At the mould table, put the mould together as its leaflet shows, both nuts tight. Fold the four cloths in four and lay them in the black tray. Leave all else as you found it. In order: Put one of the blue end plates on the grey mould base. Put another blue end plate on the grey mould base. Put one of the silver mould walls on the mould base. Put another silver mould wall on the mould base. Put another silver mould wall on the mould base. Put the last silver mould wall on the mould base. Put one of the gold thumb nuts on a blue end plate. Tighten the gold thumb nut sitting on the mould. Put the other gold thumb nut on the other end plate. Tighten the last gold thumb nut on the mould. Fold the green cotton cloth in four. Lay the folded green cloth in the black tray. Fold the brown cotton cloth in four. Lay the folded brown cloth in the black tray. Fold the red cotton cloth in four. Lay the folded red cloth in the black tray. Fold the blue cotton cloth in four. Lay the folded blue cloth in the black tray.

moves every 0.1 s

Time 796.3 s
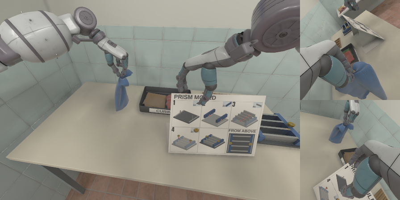C540 R536561331500600500445500583070t521513653i530603654m506603654e655525262 L464571389501600506401500510000t522450652i525431654m509444578e366538307 E506540

L533492515501501500500e525492521
Re500498499 L533492515e526493520
L533494515e527496520
L533492516e527494518
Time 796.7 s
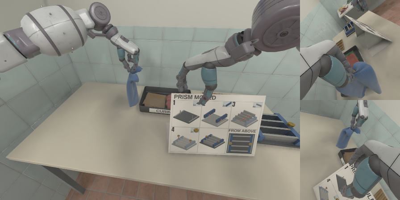C540 R536561331500600500445500583070t521513653i530603654m506603654e655525262 L477568395501600507401500511000t522450652i525431654m509444578e376535316 E506540

L533497515e528496518
L533496515e528496517
L533498514e529497517
L534501513e529498516
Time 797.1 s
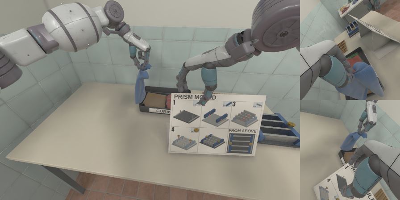C540 R536561331500600500445500583070t521513653i530603654m506603654e655525262 L490567400501600506401500511000t522450652i525431654m509444578e388533323 E506540

L534501512500501500500e531498515
L534504512e531499514
L535504512500500500500
L535507512
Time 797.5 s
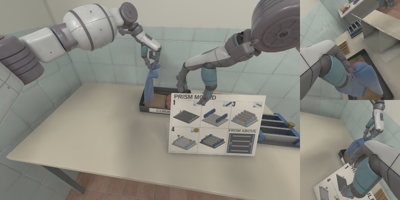C540 R536561331500600500445500583070t521513653i530603654m506603654e655525262 L504569405501600505401500512000t522450652i525431654m509444578e401533329 E506540

L534504512
L531505511
L527505509e526499508
L524503508e523497506
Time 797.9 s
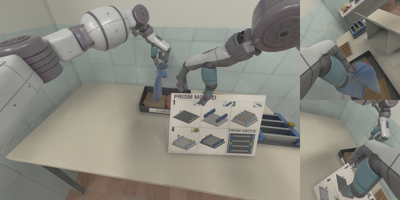C540 R536561331500600500445500583070t521513653i530603654m506603654e655525262 L516570409500600505401500512000t522450652i525431654m509444578e414533333 E506540

L520501507500500500500
L515502505
L510502503
L504501502
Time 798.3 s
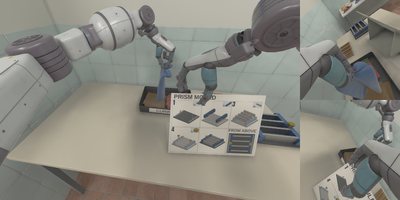C540 R536561331500600500445500583070t521513653i530603654m506603654e655525262 L522571411500600505401500512000t522450652i525431654m509444578e421533335 E506540

hold
hold
hold
hold
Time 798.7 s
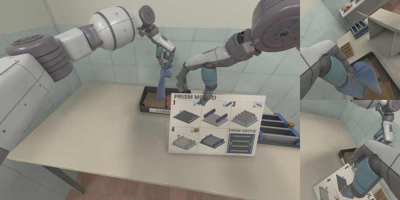C540 R536561331500600500445500583070t521513653i530603654m506603654e655525262 L522571411501600505401500512000t522450652i525431654m509444578e421533335 E506540

hold
hold
hold
hold
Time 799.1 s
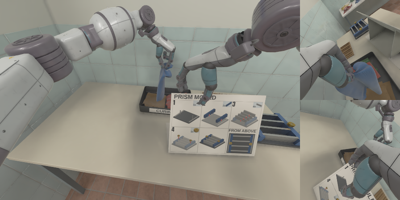C540 R536561331500600500445500583070t521513653i530603654m506603654e655525262 L522571411501600505401500512000t522450652i525431654m509444578e421533335 E506540

hold
hold
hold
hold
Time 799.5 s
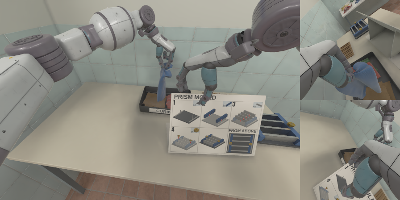C540 R536561331500600500445500583070t521513653i530603654m506603654e655525262 L522571411501600505401500512000t522450652i525431654m509444578e421533335 E506540

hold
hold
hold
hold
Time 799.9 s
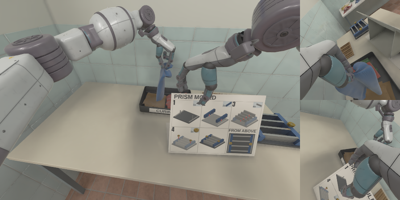C540 R536561331500600500445500583070t521513653i530603654m506603654e655525262 L522571411501600505401500512000t522450652i525431654m509444578e421533335 E506540

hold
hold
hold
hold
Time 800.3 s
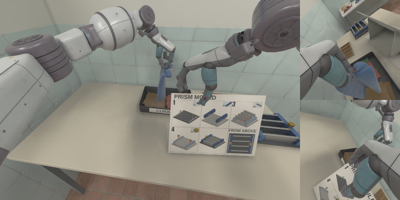C540 R536561331500600500445500583070t521513653i530603654m506603654e655525262 L522571411501600505401500512000t522450652i525431654m509444578e421533335 E506540

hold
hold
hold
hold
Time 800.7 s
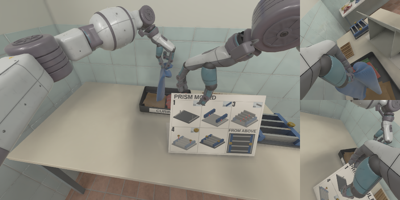C540 R536561331500600500445500583070t521513653i530603654m506603654e655525262 L522571411501600505401500512000t522450652i525431654m509444578e421533335 E506540

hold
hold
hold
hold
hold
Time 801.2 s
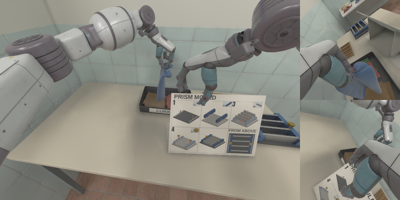C540 R536561331500600500445500583070t521513653i530603654m506603654e655525262 L522571411501600505401500512000t522450652i525431654m509444578e421533335 E506540

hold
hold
L503499497
L506498495
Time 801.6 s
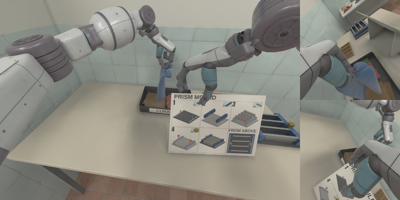C540 R536561331500600500445500583070t521513653i530603654m506603654e655525262 L522571411501600505401500512000t522450652i525431654m509444578e421533335 E506540

L510496492
L511496491
L508500491
L503504493
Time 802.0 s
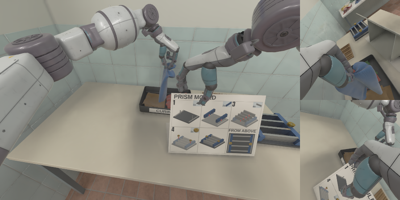C540 R536561331500600500445500583070t521513653i530603654m506603654e655525262 L526570407500600505401500512000t522450652i525431654m509444578e421533335 E506540

L497510496
L491512500
L487513502e490505498
L485511503e488503497
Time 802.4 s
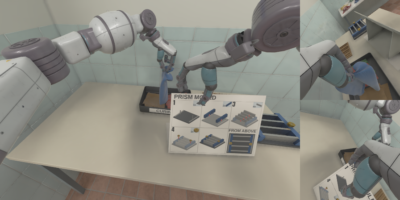C540 R536561331500600500445500583070t521513653i530603654m506603654e655525262 L522575407500600505401500512000t522450652i525431654m509444578e418535334 E506540

L484510503
L484511503
L484510504
L484511504
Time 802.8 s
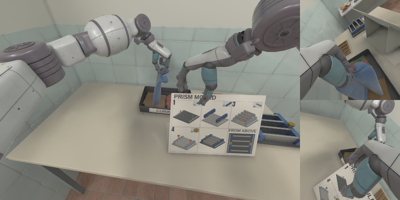C540 R536561331500600500445500583070t521513653i530603654m506603654e655525262 L516579409501600505401500512000t522450652i525431654m509444578e414537333 E506540

L485512504
L486512504
L486513504
L487514504e492504497
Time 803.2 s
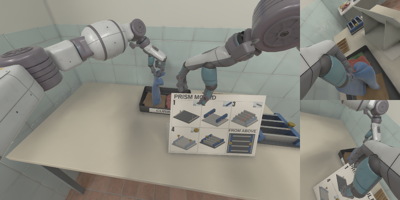C540 R536561331500600500445500583070t521513653i530603654m506603654e655525262 L510584410501600505401500512000t522450652i525431654m509444578e411541333 E506540

L488513504
L489512503
L490510502
L492509502
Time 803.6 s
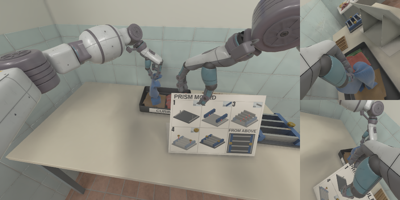C540 R536561331500600500445500583070t521513653i530603654m506603654e655525262 L506589411501600505401500512000t522450652i525431654m509444578e408542332 E506540

L494506502
L495506502
L497503501
hold
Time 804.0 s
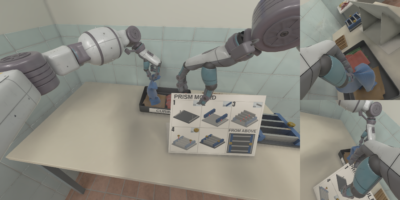C540 R536561331500600500445500583070t521513653i530603654m506603654e655525262 L504591412501600505401500512000t522450652i525431654m509444578e407544331 E506540

hold
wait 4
L501492500500499500500
L502483499500498500500
L503472499500497500500
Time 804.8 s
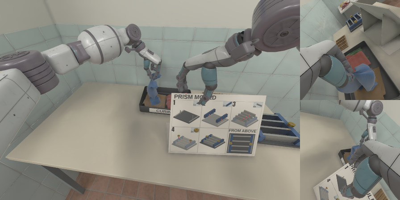C540 R536561331500600500445500583070t521513653i530603654m506603654e655525262 L505587412501600505401500510000t522450652i525431654m509444578e407542331 E506540

L503468499500496500500e499482499
L503464500500496500500e499479498
L501465500500495500500e497480497
L497469500500492499500e492484496
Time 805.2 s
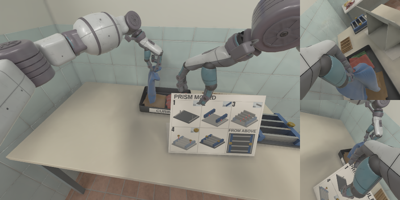C540 R536561331500600500445500583070t521513653i530603654m506603654e655525262 L506574412500600505400500505000t522450652i525431654m509444578e407535331 E506540

L491474500500487499500e483485493
L486480500501484499500e476488490
L481486501501482498500e472489488
L480486501501481498500
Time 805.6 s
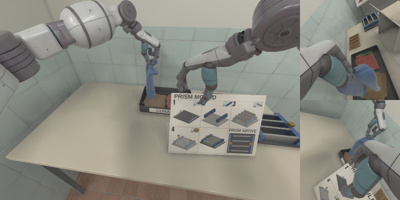C540 R536561331500600500445500583070t521513653i530603654m506603654e655525262 L501565412501600506401501484000t522450652i525431654m509444578e399529328 E506540

L479488501500480498500
L480489501500480499500
L479490501501481499500
L479490501501481499500t503478491
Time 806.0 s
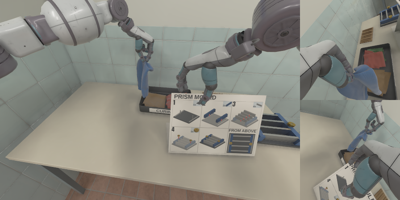C540 R536561331500600500445500583070t521513653i530603654m506603654e655525262 L493561412501600506409503458000t522450652i525431654m509444578e389525322 E506540

L477493501500481499500e478489485
L476496502500481499500e481487486
L476498503500481499500
L476499503499481499500
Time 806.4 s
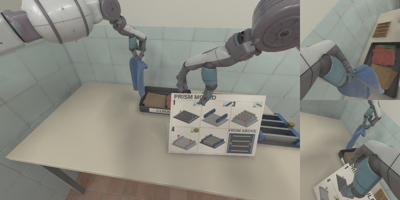C540 R536561331500600500445500583070t521513653i530603654m506603654e655525262 L483559413501600507424505435000t522451652i525431654m509444578e381521317 E506540

L476503502498481499500
L476502503499481499500
L475502503499480499500
L475502502499480500500e489492491
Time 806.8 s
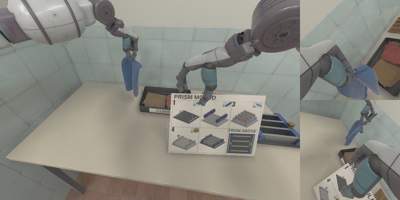C540 R536561331500600500445500583070t521513653i530603654m506603654e655525262 L473560414501600504444504417000t521450652i525431654m509444578e375519313 E506540

L475501502499481500500e491492491
L475501502499481500500e492493492
L475503503499481499500e493494493
L476502503499481499500
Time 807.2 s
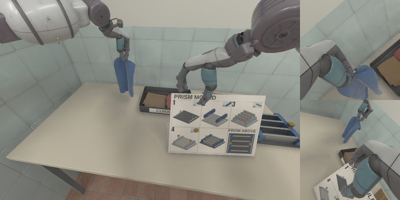C540 R536561331500600500445500583070t521513653i530603654m506603654e655525262 L463561415501600503469503405000t521451652i525431654m509444578e372517309 E506540

L475501503499481500500
L475502502499480500500
L476502502499480500500
L476502502498481500500
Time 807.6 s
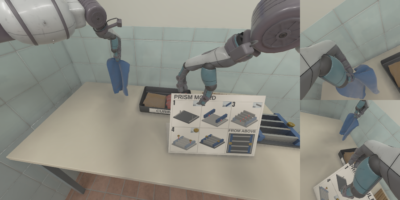C540 R536562331500600500445500583070t521513653i530603654m506603654e655525262 L453562417502600502496502400000t521451652i525431654m509444578e369516307 E506540

L476502503498481500500e499494497
L475503503499481499500
L475503503499481499500
L475504503499481499500
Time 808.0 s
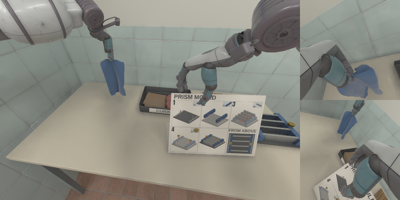C540 R536561331500600500445500583070t521513653i530603654m506603654e655525262 L444563417504600501522500402000t521451652i525431654m509444578e368515306 E506540

L475505504498481499500
L475506504498481498500
L475505504499481498500e501497500
L475505504499480498500
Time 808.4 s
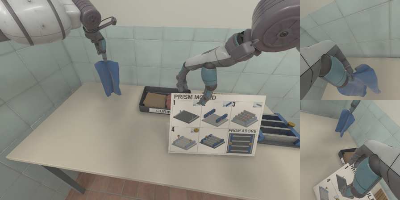C540 R536561331500600500445500583070t521513653i530603654m506603654e655525262 L434565419507600500547496412000t521451652i525431654m509444578e368515306 E506540

L475504504499481498500
L476505504499481498500
L475506504499481498500
L475507504498481498500
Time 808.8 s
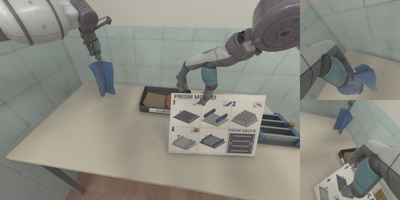C540 R536561331500600500445500583070t521513653i530603654m506603654e655525262 L424566421511599501569493428000t521451652i525431654m509444578e369515306 E506540

L475506504498481498500e504499503
L476505504499481498500
L476504504499481498500
L475506503499481498500
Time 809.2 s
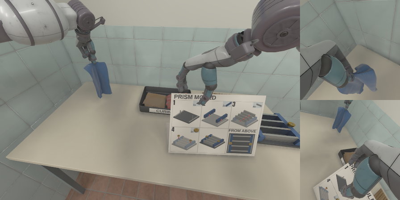C540 R536561331500600500445500583070t521513653i530603654m506603654e655525262 L414569423515599502585489448000t521451652i525431654m509444578e370516308 E506540

L475506504499481498500
L477506504499482498500
L479505503498483498500
L482504502499486499500e506499505
